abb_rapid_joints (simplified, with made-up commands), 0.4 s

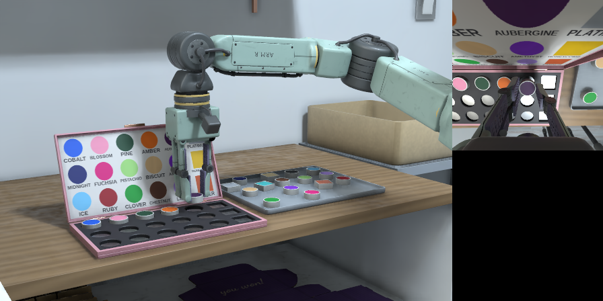R joints 15 105 -84 98 -74 94 -94, 639 299 51, 0 0 -100, -3 -100 0, 30. Torso joints 550. Base. Camera -332 812 345, 84 -50 -20, -52 -86 -1
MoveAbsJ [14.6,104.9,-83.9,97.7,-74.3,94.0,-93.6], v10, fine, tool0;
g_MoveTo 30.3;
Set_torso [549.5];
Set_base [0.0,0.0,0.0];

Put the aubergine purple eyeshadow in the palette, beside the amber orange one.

MoveAbsJ [14.8,104.3,-84.4,98.2,-75.1,93.2,-93.5], v20, fine, tool0;
g_MoveTo 27.5;
Set_base [-0.1,-0.2,0.0];
